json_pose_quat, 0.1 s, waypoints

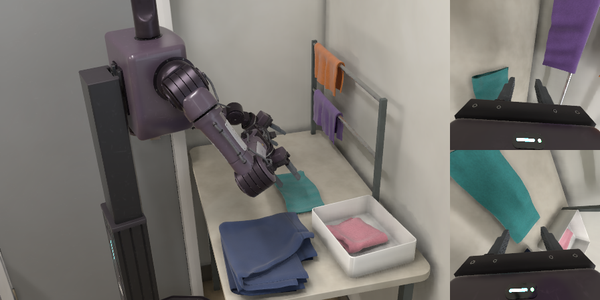R 457 -95 107, 49 -28 -83, 56 -62 54, 66. L 538 111 161, 77 -19 -60, 59 -14 80, 43. Base. Camera -344 -1450 1081, 34 81 -47, 91 -42 -7
{"right": {"position": [0.457, -0.095, 0.107], "rotation": [0.233, 0.883, 0.365, 0.179], "gripper": 0.066}, "left": {"position": [0.538, 0.111, 0.161], "rotation": [0.349, 0.703, 0.554, 0.276], "gripper": 0.043}, "base": [0.000, 0.000, 0.000]}

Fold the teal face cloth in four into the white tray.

{"right": {"position": [0.470, -0.087, 0.111], "rotation": [0.198, 0.925, 0.284, 0.154]}, "left": {"position": [0.561, 0.125, 0.192], "rotation": [0.361, 0.693, 0.554, 0.288]}}
